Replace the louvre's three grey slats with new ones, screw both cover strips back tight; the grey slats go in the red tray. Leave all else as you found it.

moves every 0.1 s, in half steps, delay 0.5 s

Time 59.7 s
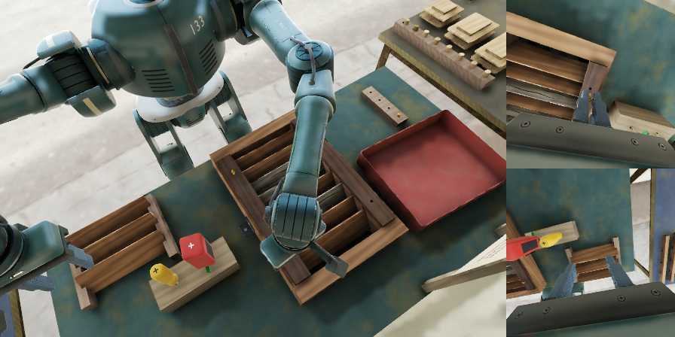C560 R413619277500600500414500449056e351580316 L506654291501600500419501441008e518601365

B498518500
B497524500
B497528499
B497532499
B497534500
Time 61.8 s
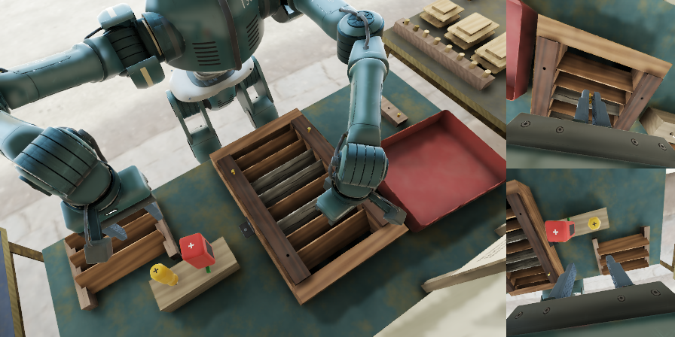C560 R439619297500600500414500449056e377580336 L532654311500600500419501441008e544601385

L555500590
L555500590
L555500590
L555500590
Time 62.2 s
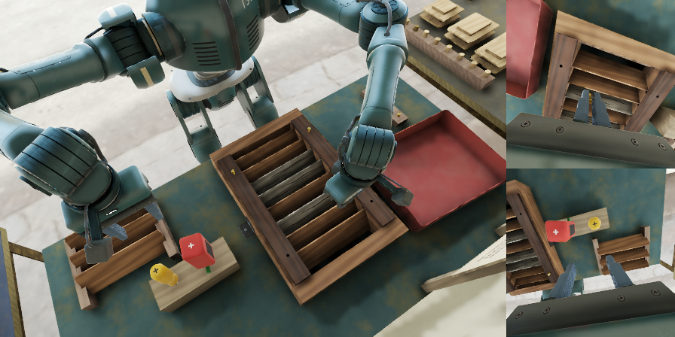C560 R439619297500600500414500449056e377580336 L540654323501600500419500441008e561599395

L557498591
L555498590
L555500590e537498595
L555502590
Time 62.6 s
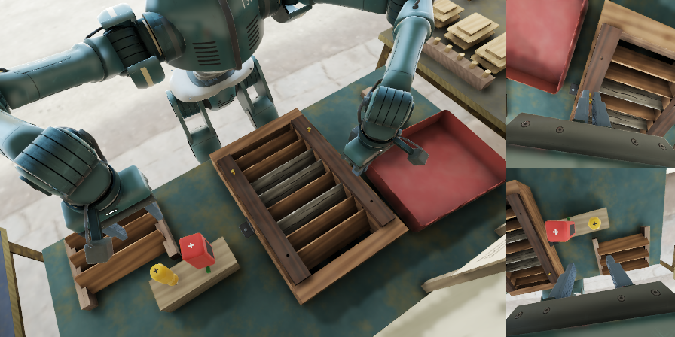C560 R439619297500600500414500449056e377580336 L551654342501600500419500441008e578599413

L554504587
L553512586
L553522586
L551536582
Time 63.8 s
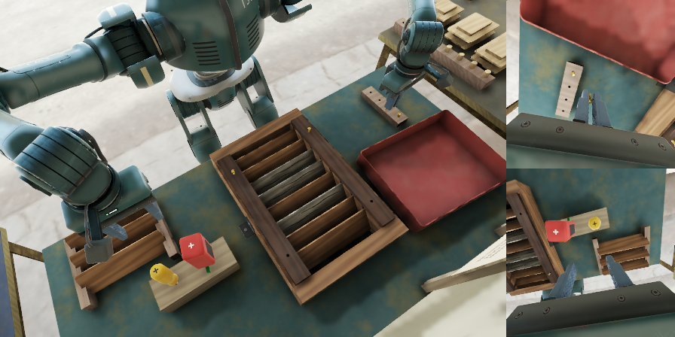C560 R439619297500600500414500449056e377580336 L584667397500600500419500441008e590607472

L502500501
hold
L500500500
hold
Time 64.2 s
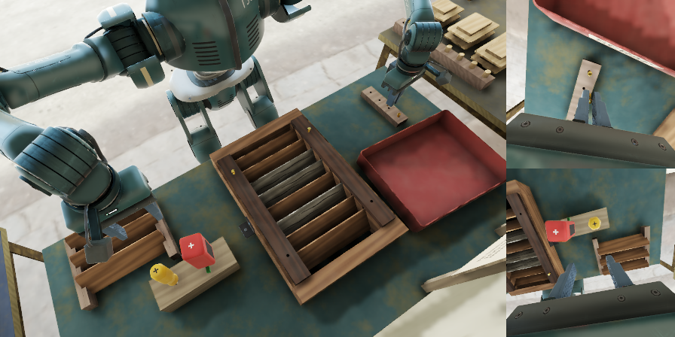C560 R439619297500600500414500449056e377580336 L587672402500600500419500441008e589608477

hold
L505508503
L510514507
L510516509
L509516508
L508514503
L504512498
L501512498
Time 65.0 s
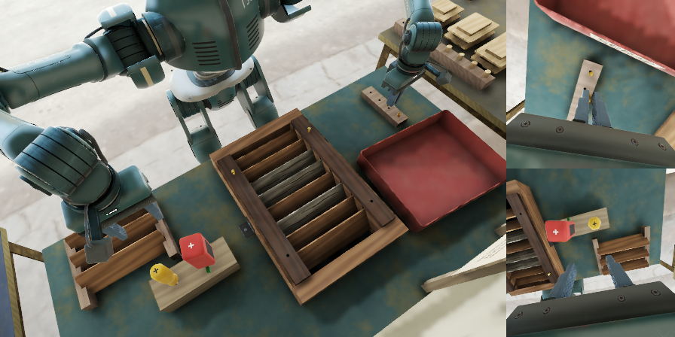C560 R439619297500600500414500449056e377580336 L588673403500600500419500441008e589608477

L500510500
hold
hold
hold
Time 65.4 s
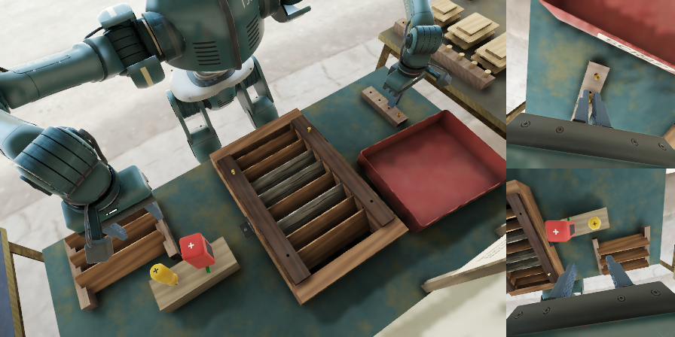C560 R439619297500600500414500449056e377580336 L590676404500600500419500441008e588609478

L500506500
L500514500
L500516500
L500514500
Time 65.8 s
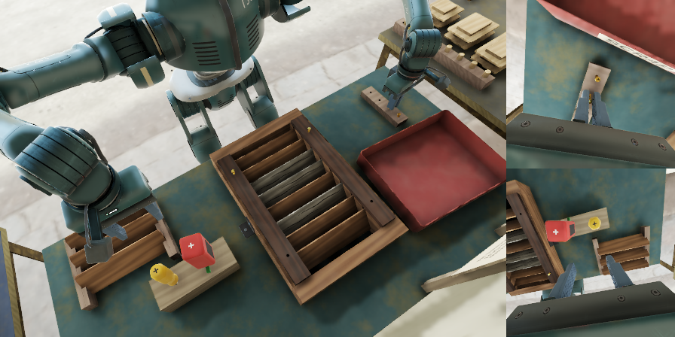C560 R439619297500600500414500449056e377580336 L590677404500600500419500441008e589609478

L500508500
L500506500
hold
hold
L500506500500500500512
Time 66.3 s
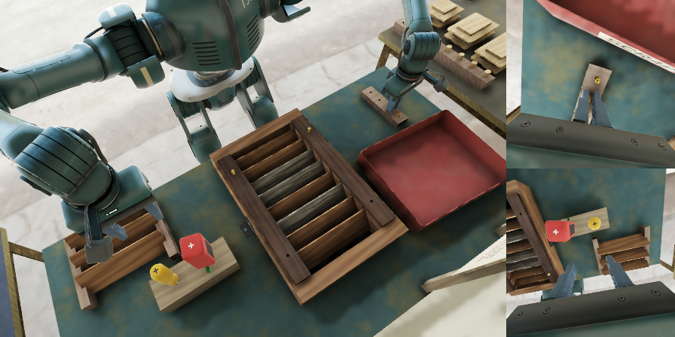C560 R439619297500600500414500449056e377580336 L590680404500600500419500441008e589610477

hold
hold
hold
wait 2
L500476500
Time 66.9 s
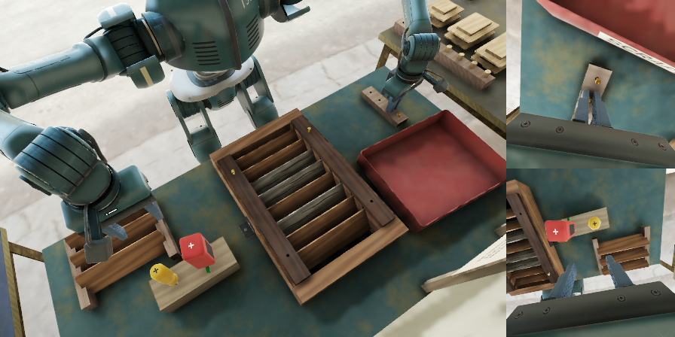C560 R439620297500600500414500449056e377580336 L590681404500600501419500441014e589610477

L500448500
L500422500
L494412498
L468422483e502480487
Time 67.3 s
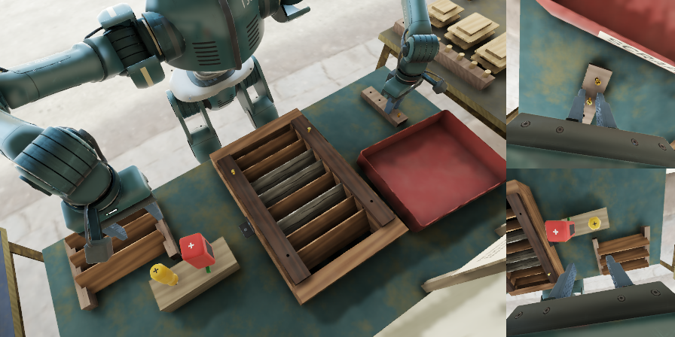C560 R439619297500600500414500449056e377580336 L590681404500600500419500441020e589610477

L441446470e508476467
L420474458
L408492455
L403500451
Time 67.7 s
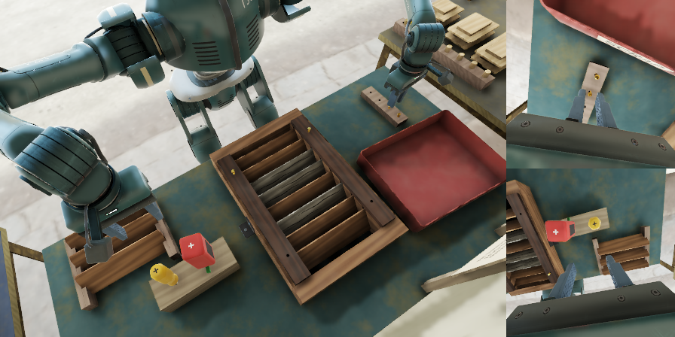C560 R439619297500600500414500449056e377580336 L589669404500600500419500441020e588608479

L403502451
L400502452
L401500450e496486406
L403500451499500502500e488484403
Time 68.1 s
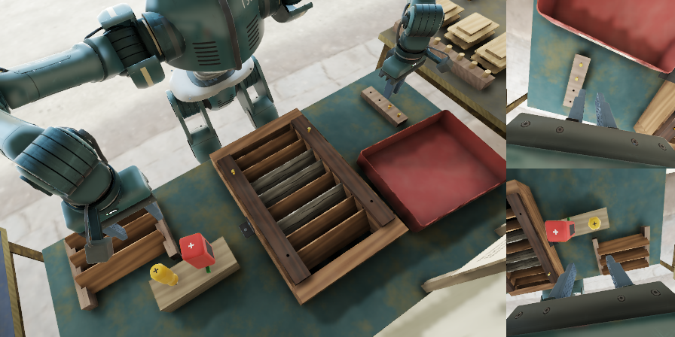C560 R439620297500600500414500449056e377580336 L576659397500600500419501441020e590604468

L403500451e478486396
L404500452e473492400
L403500451e465490399
L404500452
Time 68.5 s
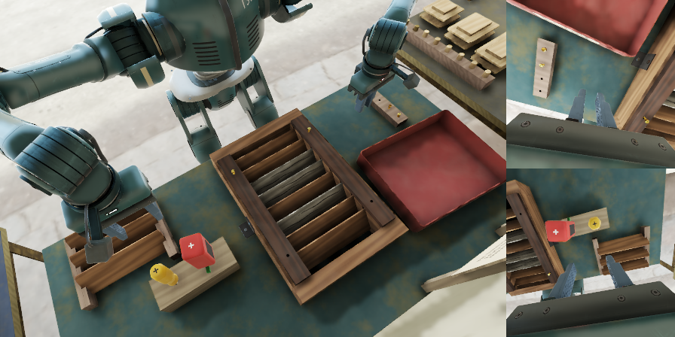C560 R439619297500600500414500449056e377580336 L555659386501600501419501441020e591601449

L403500451
L403500451
L403500451
L403500451
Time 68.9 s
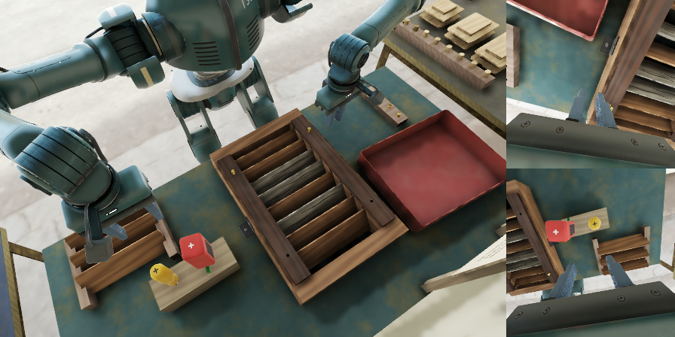C560 R439619297500600500414500449056e377580336 L534659376501600500419501441020e585599426

L404500452
L405500451
L404500450e417498441
L404500452e414498449
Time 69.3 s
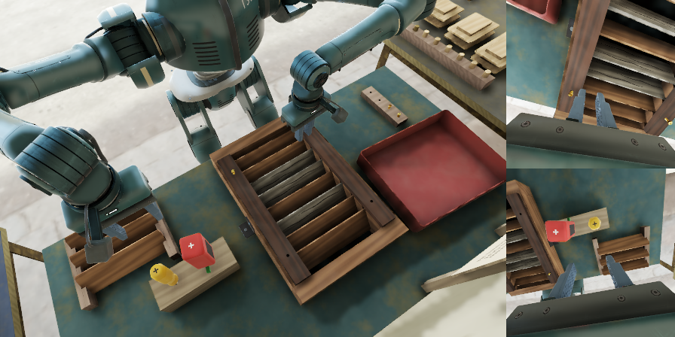C560 R439619297500600500414500449056e377580336 L513659365501600501419501441020e572598406

L409500456e415502457
L428506464e428506468
L450510474
L473508487
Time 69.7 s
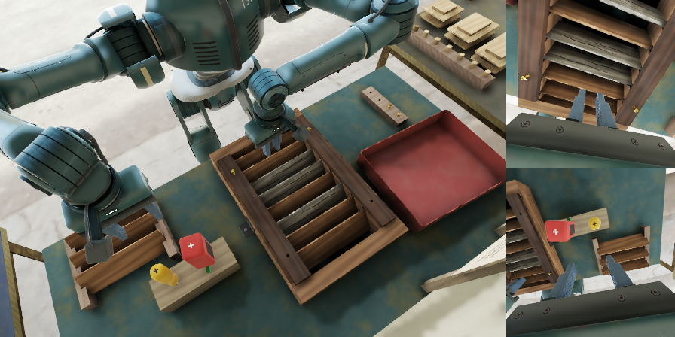C560 R439619297500600500414500449056e377580336 L493659354501600501419501441020e554598390

hold
hold
hold
hold
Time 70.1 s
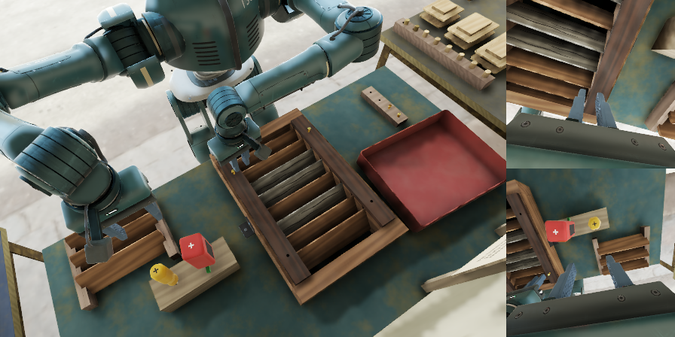C560 R439619297500600500414500449056e377580336 L476659346501600501419501441020e541599384

L502512501
L501524503
L501526503
L500520500499500502500
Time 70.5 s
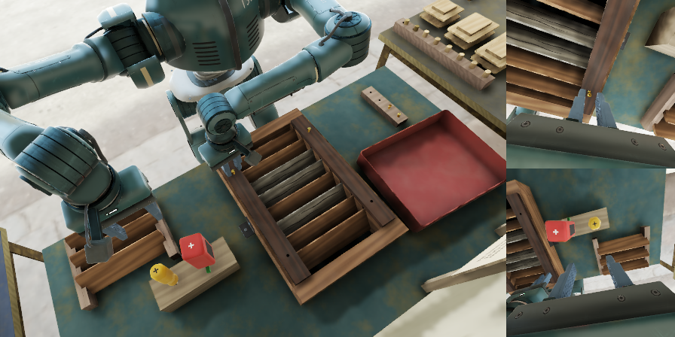C560 R439619297500600500414500449056e377580336 L473660345501600500419501441020e537599383

L500512500
hold
hold
L500500500500500500480
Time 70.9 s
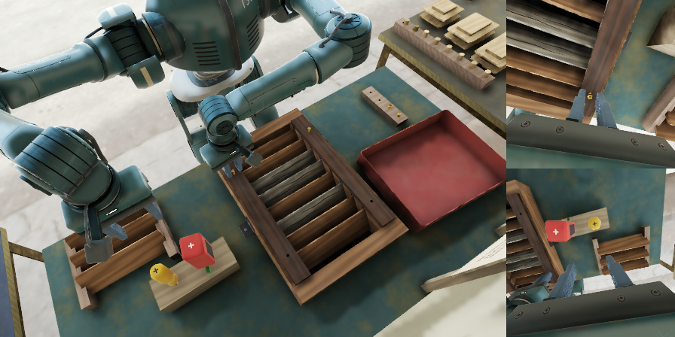C560 R439619297500600500414500449056e377580336 L473663345500600500419500441020e537601382

hold
hold
hold
hold
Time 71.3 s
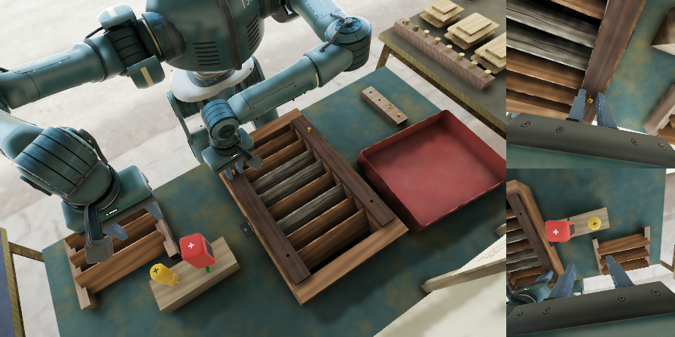C560 R439619297500600500414500449056e377580336 L473666345500600500419500441020e538602383

hold
L500494500
L500484500
L500470500
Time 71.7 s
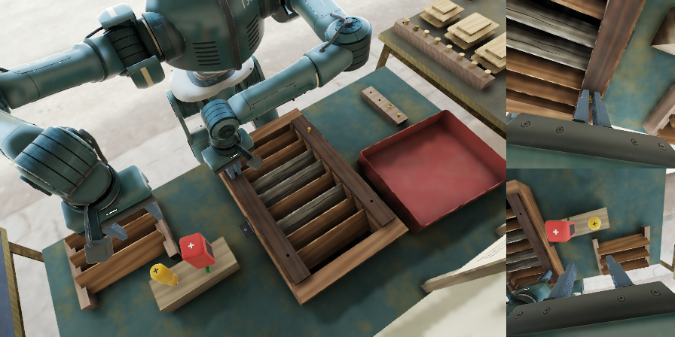C560 R439619297500600500414500449056e377580336 L473666345500600500419500441008e538602383

L506460502
L526456515
L550458529
L573476542
L588492552
L595500557
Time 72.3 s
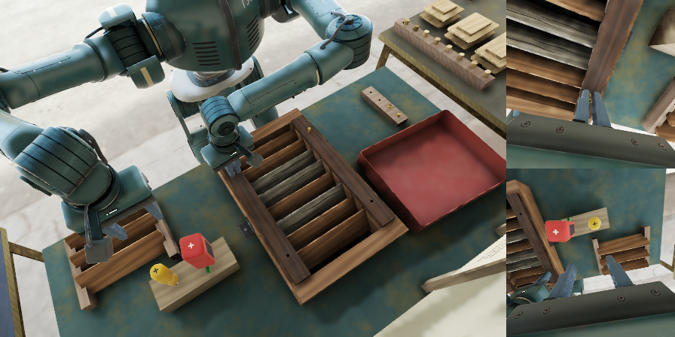C560 R439619297500600500414500449056e377580336 L473661345500600500419499441008e539599383

L596502558
L596502558
L596502558
L596502558e572496587
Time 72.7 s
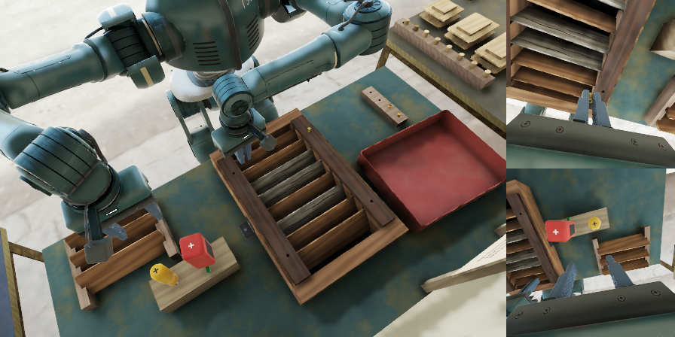C560 R439619297500600500414500449056e377580336 L485654352499600499419499441008e554596391

L598500559e568498596
L595500557501500498500
L595500557
L595502557
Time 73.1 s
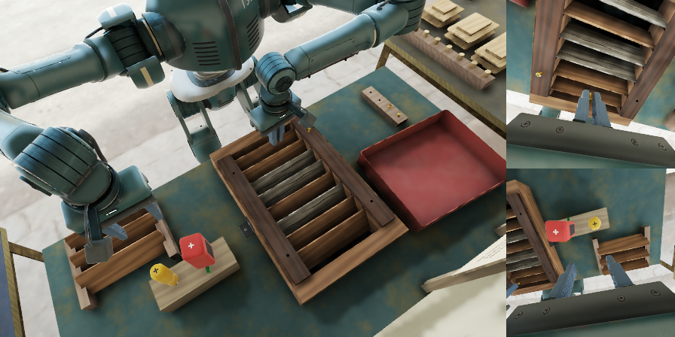C560 R439619297500600500414500449056e377580336 L505654364499600499419499441008e572597406

L596500558
L596500558
L595502557501500498500
L595508557e505512614
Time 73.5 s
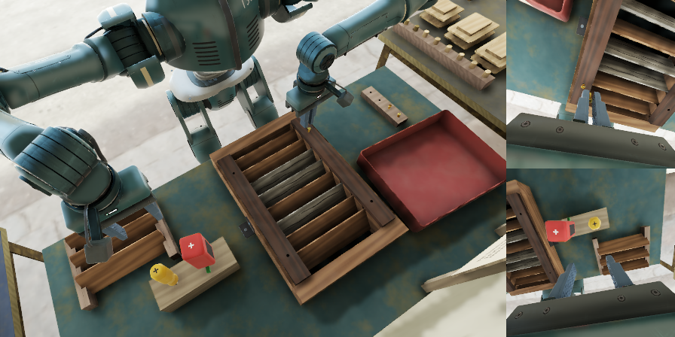C560 R439619297500600500414500449056e377580336 L526654377499600499419499441008e586598428

L593518555
L590532553
L585546550
L581554548
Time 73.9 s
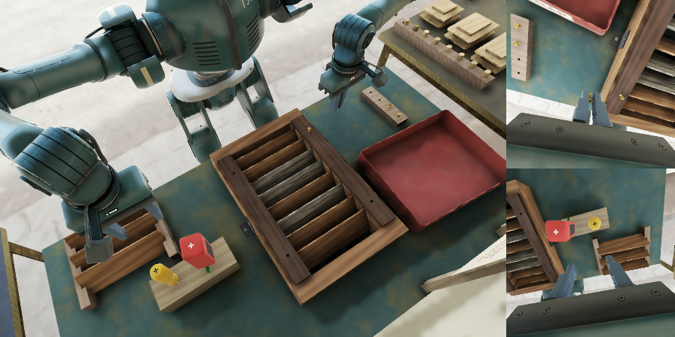C560 R439619297500600500414500449056e377580336 L546654389499600499419499441008e591602454

L577556547
L556544535
L538530523
L522516510
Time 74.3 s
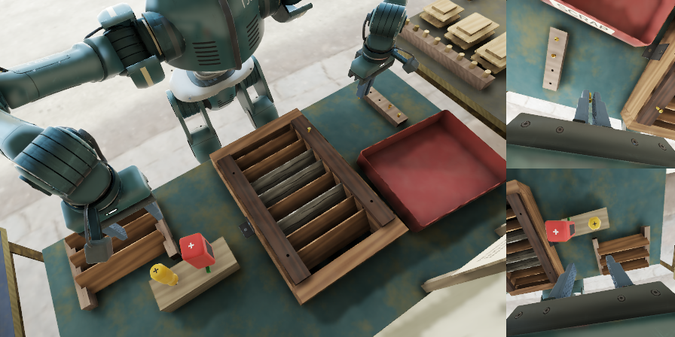C560 R439619297500600500414500449056e377580336 L566660401499600500419499441008e589606475

L513508506
hold
hold
hold
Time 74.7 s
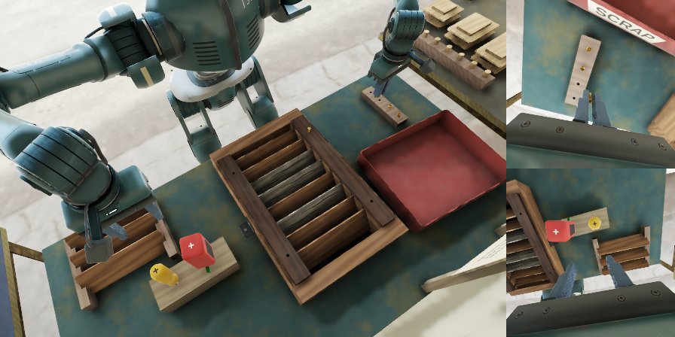C560 R439619297500600500414500449056e377580336 L580670410499600500419499441008e586609485

hold
hold
hold
L506512506
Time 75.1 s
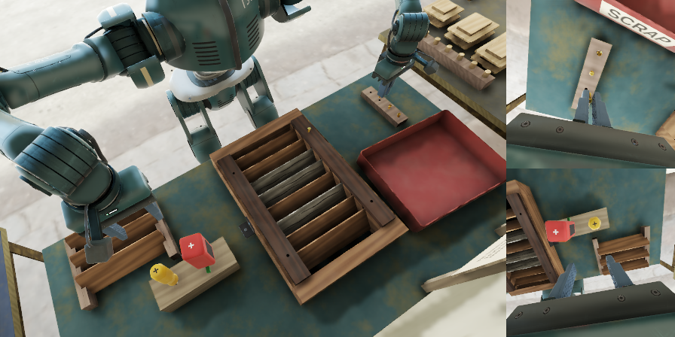C560 R439619297500600500414500449056e377580336 L582672412500600500419500441008e585609486

L509524511501500498500
L510524507
L506516499
L501512498
L500508500
L500504500
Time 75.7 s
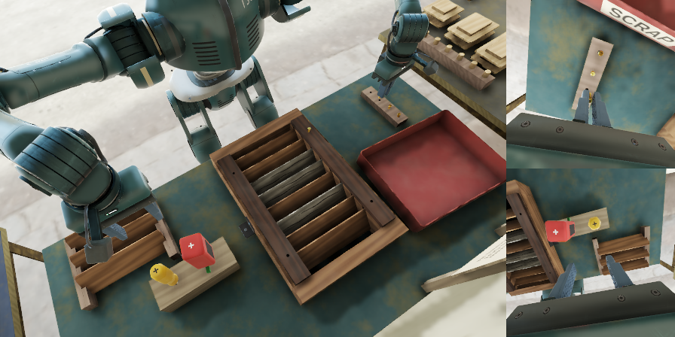C560 R439619297500600500414500449056e377580336 L583674413500600500419500441008e585609487

L500502500
hold
hold
L500506500
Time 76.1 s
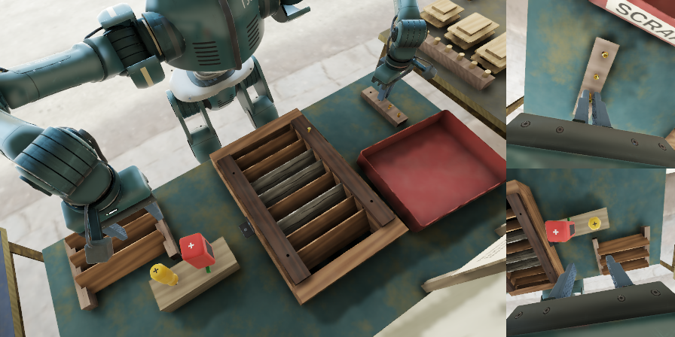C560 R439619297500600500414500449056e377580336 L584677413501600500419501441008e585609487

L500512500
L500516500
L500516500
hold
hold
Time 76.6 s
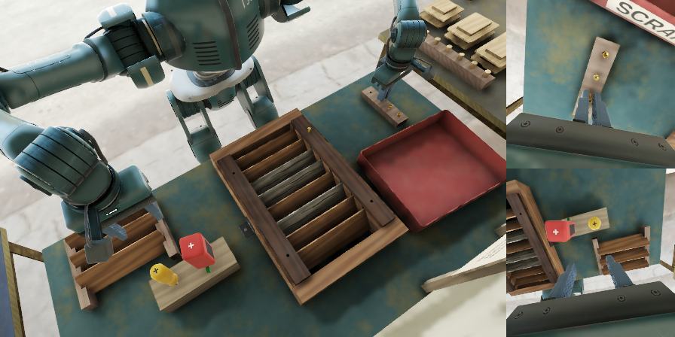C560 R439619297500600500414500449056e377580336 L584678413501600500419501441008e585609486

hold
L500506500500500500512
hold
hold
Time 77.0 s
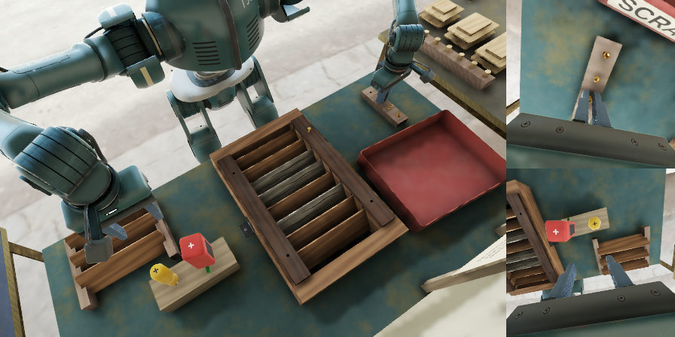C560 R439619297500600500414500449056e377580336 L584680413501600500419501441008e586610486

hold
hold
hold
L500476500
L500448500
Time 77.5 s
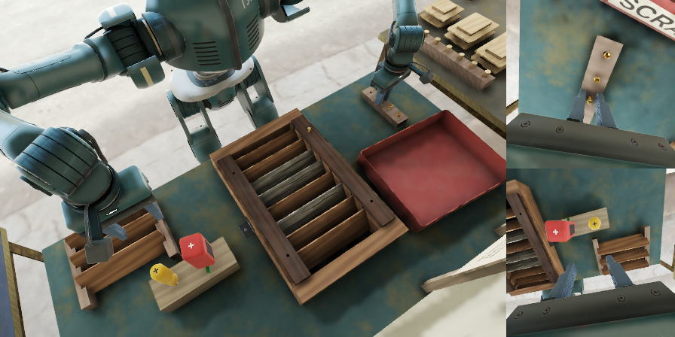C560 R439620297500600500414500449056e377580336 L584681413501600500419501441020e586610486

L500426500
L495418497
L472426484
L446444466
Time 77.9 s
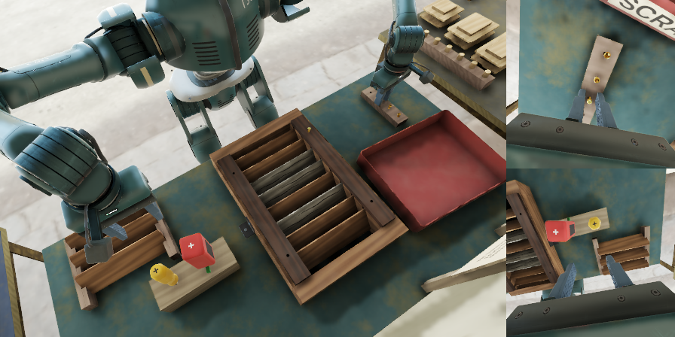C560 R439619297500600500414500449056e377580336 L584679413501600500419501441020e586610486

L425470454e520484439
L415492447e523484424
L412500445e520486412
L410502444e516484405
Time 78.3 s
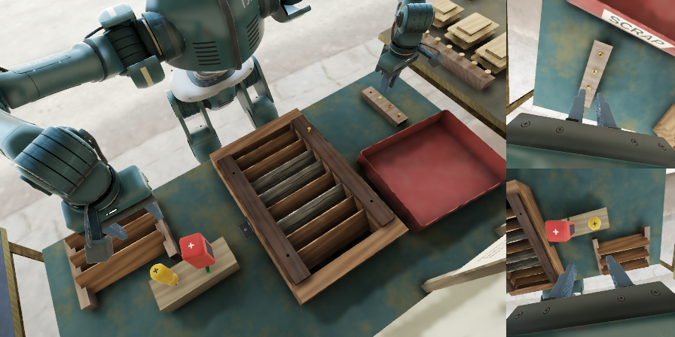C560 R439619297500600500414500449056e377580336 L582663411501600500419500441020e586608486

L410500444
L410500444499500502500
L409502446
L409502446
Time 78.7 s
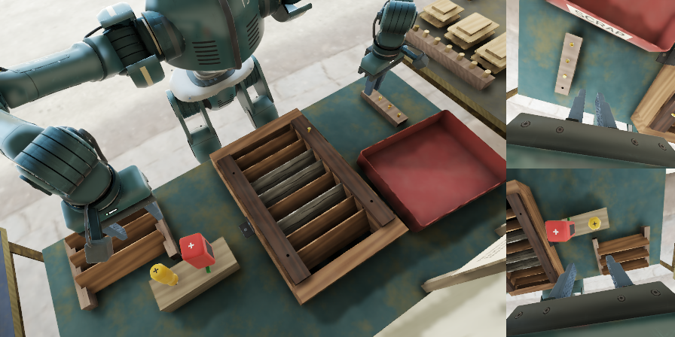C560 R439620297500600500414500449056e377580336 L564659400501600501419501441020e590605470

L412500445
L417500448e467488396
L433506460e468492418
L454510471499500502500e477498448
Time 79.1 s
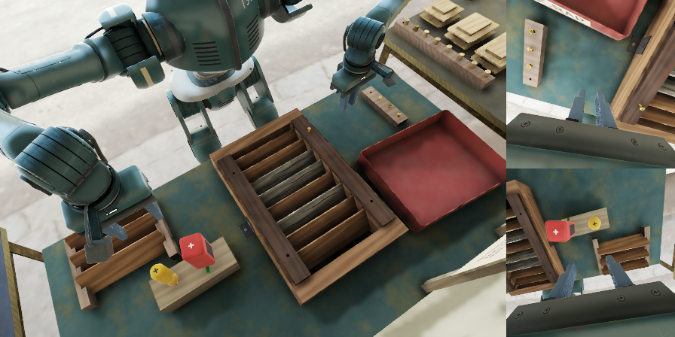C560 R439619297500600500414500449056e377580336 L545659388501600500419501441020e591602447

L477508484
hold
hold
hold
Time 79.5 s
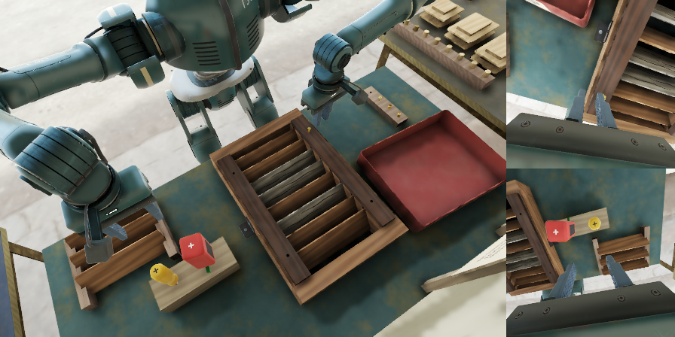C560 R439619297500600500414500449056e377580336 L528659377501600501419501441020e585600425

hold
L499512502
L499522502
L499524502
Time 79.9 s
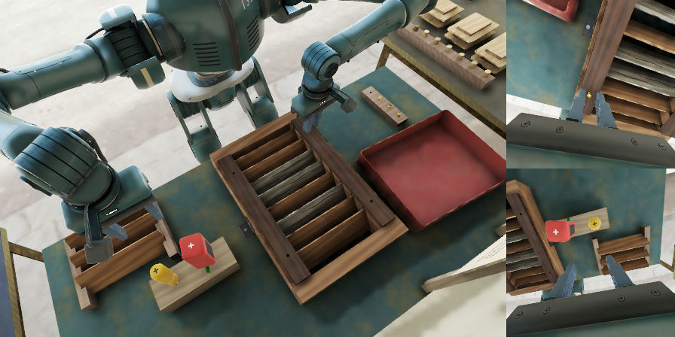C560 R439619297500600500414500449056e377580337 L525660375500600500419500441020e583600422

L500520500
L500512500
hold
hold
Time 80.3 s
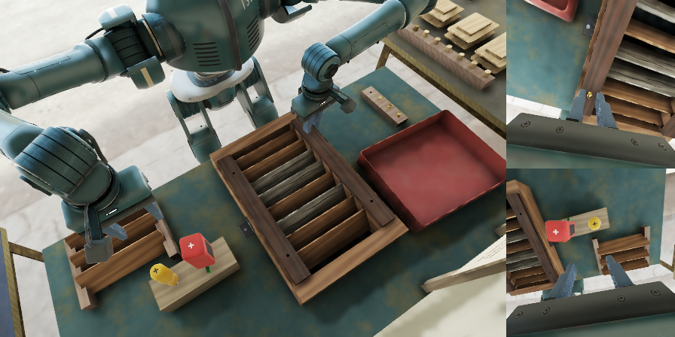C560 R439619297500600500414500449056e377580336 L525663376500600500419500441020e583602422

L500500500500500500480
hold
hold
hold
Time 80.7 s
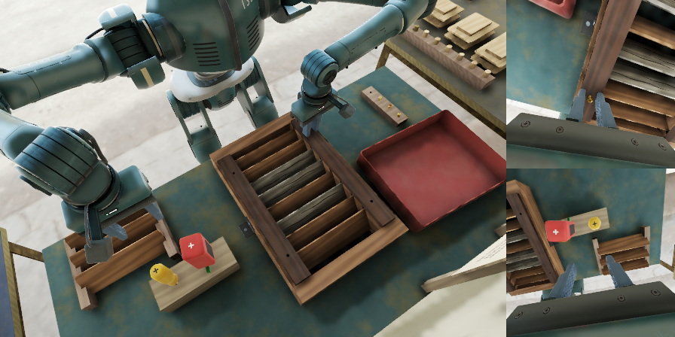C560 R439619297500600500414500449056e377580336 L525666376500600500419500441020e583603422

hold
hold
L500492500
L500482500
L500468500
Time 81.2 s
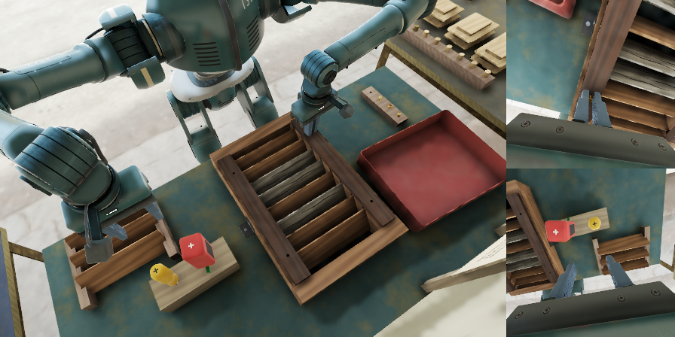C560 R439619297500600500414500449056e377580336 L525666376500600500419500441008e583603422

L505456503
L527456521
L551466542
L571480560
L581494569
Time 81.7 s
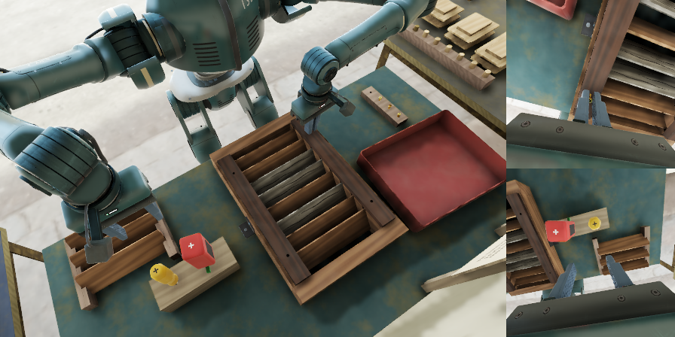C560 R439619297500600500414500449056e377580336 L525662376500600500419500441008e583601422

L583500570e523508624
L584502571
L583508570
L582520568
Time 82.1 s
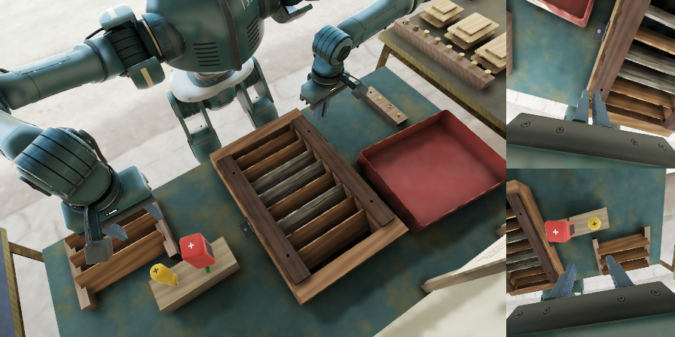C560 R439619297500600500414500449056e377580336 L534654384500600500419500441008e588599436

L581534566501500498500
L576544563
L571552560
L567554555
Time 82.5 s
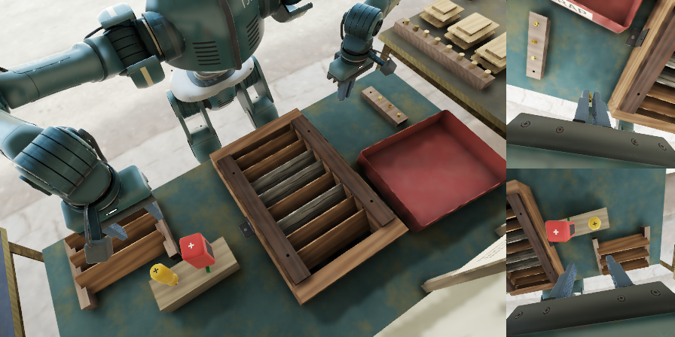C560 R439619297500600500414500449056e377580336 L552655399499600500419499441008e591603463

L551544542
L534528528
L518516517
L510508507
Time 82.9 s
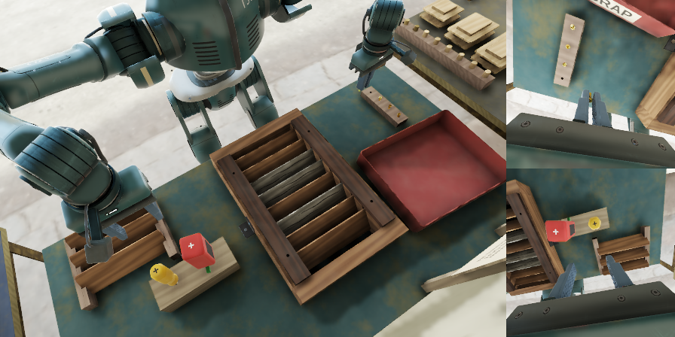C560 R439619297500600500414500449056e377580336 L568664413500600500419500441008e586608486

L505504503
hold
hold
hold
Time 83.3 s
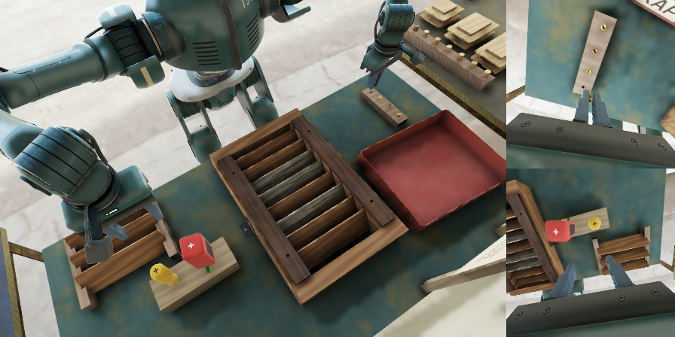C560 R439619297500600500414500449056e377580336 L576671420500600500419500441008e581609495

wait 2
L503506502
L506514506
L506516506
L507516504
L506514502
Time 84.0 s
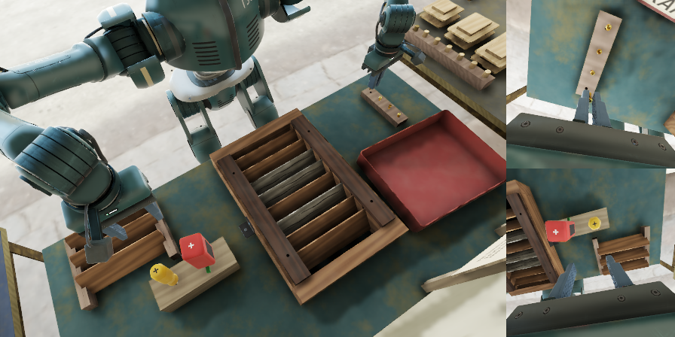C560 R439619297500600500414500449056e377580336 L577672420500600500419500441008e581609495

L503512499
L501510498
L500510500
L500506500
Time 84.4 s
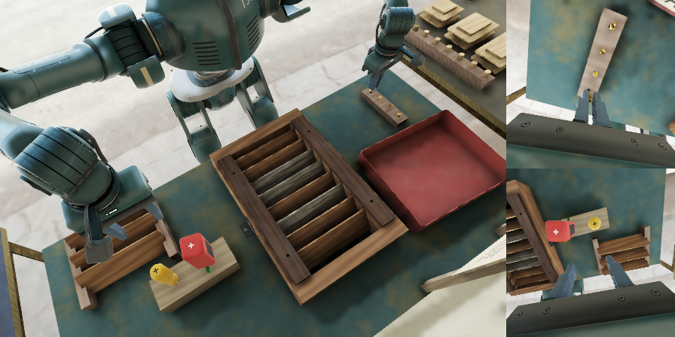C560 R439619297500600500414500449056e377580336 L578675421500600500419500441008e581609496

hold
hold
L500506500
L500512500
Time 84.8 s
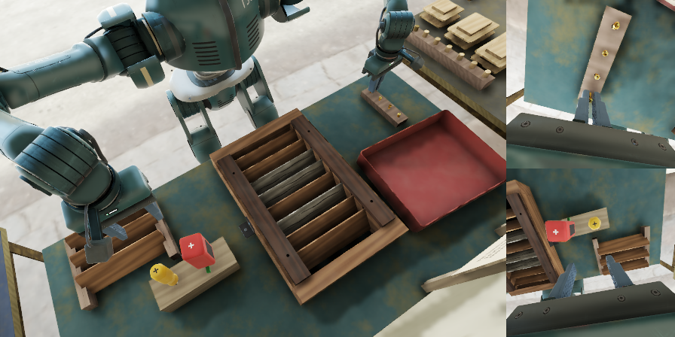C560 R439619297500600500414500449056e377580336 L579677421500600500419500441008e581609495

L500516500
L500516500
hold
hold
hold
